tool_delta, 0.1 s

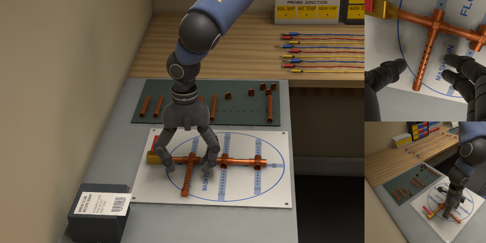R -27 860 1220, 0 100 -3, 100 1 8, 61, tips 0 -43 177, 15 41 178, -15 41 178. Base. Camera 913, -3 52 85, 100 5 0

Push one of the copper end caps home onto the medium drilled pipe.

R500499497499502461549t500472500i500528500m500528500 B500500500
